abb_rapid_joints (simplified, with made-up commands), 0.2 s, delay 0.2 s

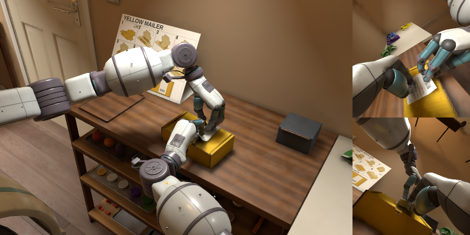R joints 74 42 -78 114 -41 -68 95, 782 -67 937, 84 4 -53, 53 2 85, 0, tips 21 49 153, 30 65 155, 5 66 154. L joints 92 14 -55 63 82 -78 -47, 853 -66 929, -2 1 -100, -8 100 1, 0, tips 21 -50 153, 30 -65 154, 6 -63 154. Torso joints 448. Base. Camera 56 -507 1624, 66 47 -59, 59 -81 1
T_ROB_R: MoveAbsJ [74.3,41.7,-77.9,114.4,-41.1,-68.2,94.9], v10, fine, tool0;
T_ROB_R: g_MoveTo 0.0;
T_ROB_R: Set_thumb [21.4,48.6,153.1];
T_ROB_R: Set_index [29.8,64.8,155.0];
T_ROB_R: Set_middle [5.4,66.4,153.8];
T_ROB_L: MoveAbsJ [92.0,13.5,-54.5,63.3,82.1,-78.1,-46.9], v10, fine, tool0;
T_ROB_L: g_MoveTo 0.0;
T_ROB_L: Set_thumb [20.9,-49.8,152.5];
T_ROB_L: Set_index [29.6,-64.6,154.4];
T_ROB_L: Set_middle [5.6,-63.2,154.0];
Set_torso [447.6];
Set_base [0.0,0.0,0.0];

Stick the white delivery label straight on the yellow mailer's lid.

T_ROB_R: MoveAbsJ [74.0,40.7,-77.7,114.2,-41.1,-70.0,94.2], v20, fine, tool0;
T_ROB_R: Set_thumb [21.5,55.5,151.2];
T_ROB_R: Set_index [29.8,59.8,153.0];
T_ROB_R: Set_middle [6.5,64.2,152.7];
T_ROB_L: MoveAbsJ [91.9,13.6,-54.5,63.3,82.1,-78.0,-47.0], v10, fine, tool0;
T_ROB_L: g_MoveTo 0.5;
T_ROB_L: Set_thumb [21.3,-52.3,152.0];
T_ROB_L: Set_index [29.6,-62.7,153.5];
T_ROB_L: Set_middle [5.6,-63.0,154.0];
